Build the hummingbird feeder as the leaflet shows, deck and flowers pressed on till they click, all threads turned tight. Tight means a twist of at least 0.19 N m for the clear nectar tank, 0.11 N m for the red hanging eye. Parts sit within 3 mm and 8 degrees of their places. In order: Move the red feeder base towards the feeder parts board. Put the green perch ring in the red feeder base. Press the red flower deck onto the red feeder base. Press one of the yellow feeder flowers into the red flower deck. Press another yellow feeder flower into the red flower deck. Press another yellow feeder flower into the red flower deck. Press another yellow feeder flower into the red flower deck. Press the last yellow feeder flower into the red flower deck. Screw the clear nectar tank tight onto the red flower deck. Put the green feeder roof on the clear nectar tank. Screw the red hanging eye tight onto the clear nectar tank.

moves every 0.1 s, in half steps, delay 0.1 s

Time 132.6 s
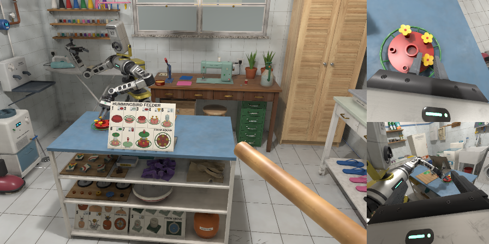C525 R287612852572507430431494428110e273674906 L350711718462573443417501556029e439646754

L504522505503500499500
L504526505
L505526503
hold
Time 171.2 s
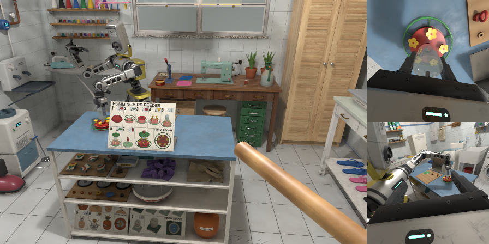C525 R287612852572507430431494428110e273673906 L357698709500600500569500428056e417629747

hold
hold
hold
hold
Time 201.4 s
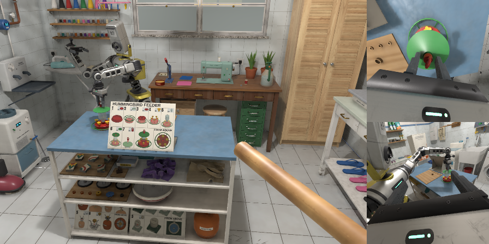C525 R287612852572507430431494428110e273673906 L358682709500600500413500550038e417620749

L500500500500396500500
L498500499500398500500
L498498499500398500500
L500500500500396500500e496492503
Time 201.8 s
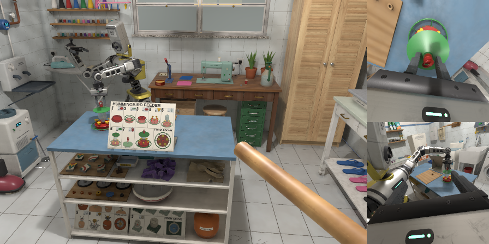C525 R287612852572507430431494428110e273673906 L358682709500600500403500474038e416618750

L500500500500396500500
L500500500500396500500
L500500500500396500500
L499500502500398500500e496492503
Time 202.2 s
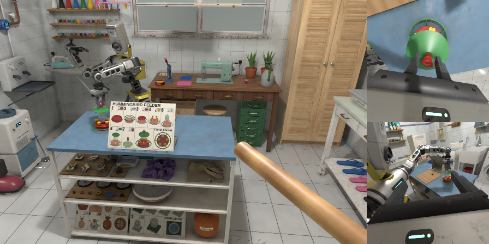C525 R287612852572507431431494428110e273674906 L358682709500600500451500413038e415615751

L500500500500400500491
L502500501502416501500
L500500500502438501492
L500500500500462500500
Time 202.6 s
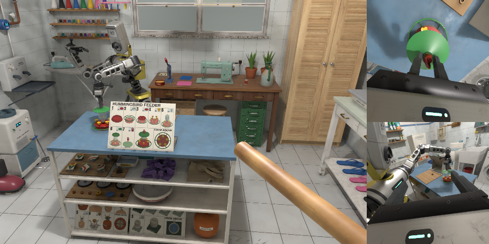C525 R287612852572507431431494428110e273673906 L358682709500600500517501401025e414613752

L500500500500480500500
L500500500500492500500
hold
L500500500
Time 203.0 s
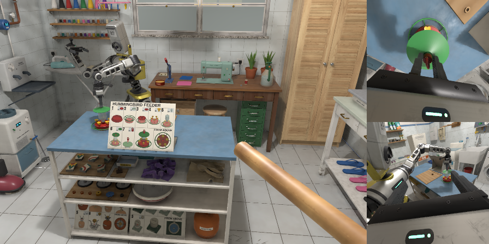C525 R287612852572507431431494428110e273674906 L358682709500600500531500405025e414612752

L500500500500500500496
hold
L500500500500500500478
hold
hold
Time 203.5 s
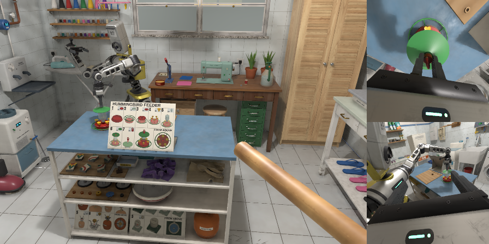C525 R287612852572507430431494428110e273674906 L358682709500600500531500405021e414612752

L500502500
L500506500
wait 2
L500506500500544500500
L500506500500590500500
L500506500500604500500
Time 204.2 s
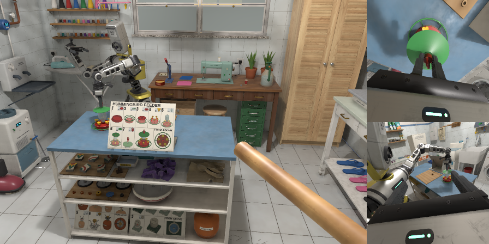C525 R287612852572507430431494428110e273674906 L358682709500600500509500400020e414612752

L500506500500606500500
L500506500500606500500e508520493
L500506500500606500500
L500506500500606500500
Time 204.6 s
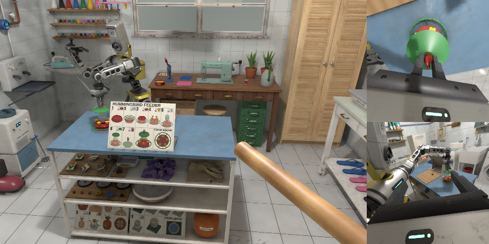C525 R287612852572507430431494428110e273674906 L358682709500600500435500424020e415615751

L502506501500606500500
L502506501500606500500
L500506500500606500500e507518495
L500506500500606500500
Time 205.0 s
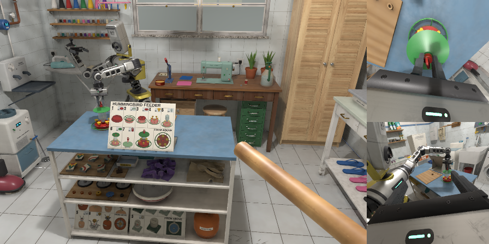C525 R287612852572507430431494428110e273674906 L358682709500600500400500494020e416618750

L503506499500606500500
L502506501500606500500
L502506501500606500500
L503506499500606500500
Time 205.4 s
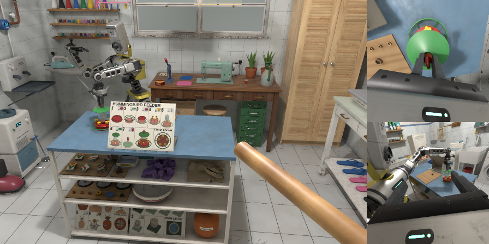C525 R287612852572507430431494428110e273674906 L358682709500600500426500567020e417620749

L503506499500606500500e506514497
L503506499500606500500
L503506499500606500500
L502506501500606500500
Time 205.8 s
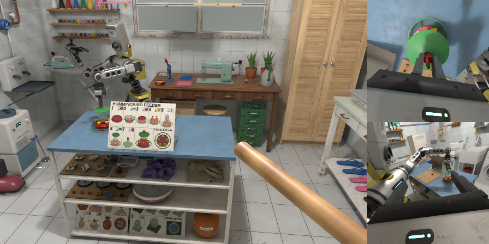C525 R287612852572507430431494428110e273673906 L358682709499600500496500600020e418622749

L501506498500606500500
L503506499500606500500e502512496
L503506499500606500500
L503506499500606500500
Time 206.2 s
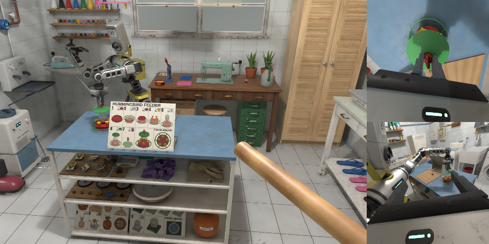C525 R287612852572507430431494428110e273674906 L358683709499600500569501573020e418623748

L501506498500606500500
L501506498500606500500e501508498
L501506498500606500500
L501506498500606500500
